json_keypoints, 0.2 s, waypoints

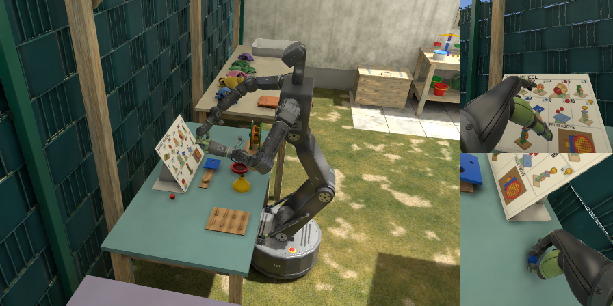R 587 -76 15, 0 0 -100, 70 71 0, 14, tips 15 28 125, 25 56 126, 6 58 125, -10 40 61, -21 40 55. L 487 223 174, 83 -37 -41, -55 -45 -71, 96, tips 15 12 123, 23 -105 124, 6 -107 125, -10 -40 66, -21 -40 59. Base. Camera -65 2038 1282, 19 -83 -52, -97 -23 2
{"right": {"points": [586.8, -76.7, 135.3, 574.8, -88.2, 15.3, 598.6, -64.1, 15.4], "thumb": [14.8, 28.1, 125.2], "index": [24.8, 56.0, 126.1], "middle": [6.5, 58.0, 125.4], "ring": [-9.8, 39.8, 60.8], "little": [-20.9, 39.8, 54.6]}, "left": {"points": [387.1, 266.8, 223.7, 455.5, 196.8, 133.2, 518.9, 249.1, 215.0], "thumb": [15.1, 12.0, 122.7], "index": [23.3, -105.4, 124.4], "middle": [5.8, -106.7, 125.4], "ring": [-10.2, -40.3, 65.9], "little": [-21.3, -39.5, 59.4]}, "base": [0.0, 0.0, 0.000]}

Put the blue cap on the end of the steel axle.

{"right": {"points": [585.9, -77.0, 136.1, 578.7, -83.7, 16.0, 593.0, -69.1, 16.1], "thumb": [16.2, 41.6, 122.1], "index": [23.1, 49.4, 123.9], "middle": [6.2, 53.0, 123.4], "ring": [-9.8, 39.8, 58.4], "little": [-20.8, 39.8, 53.0]}, "left": {"points": [387.5, 266.8, 223.6, 455.9, 196.8, 133.3, 519.1, 248.9, 214.6], "thumb": [15.3, 12.5, 122.9], "index": [23.2, -106.4, 124.7], "middle": [5.8, -107.2, 125.3], "ring": [-10.3, -40.3, 65.9], "little": [-21.0, -39.6, 59.5]}, "base": [-0.1, -0.1, 0.000]}
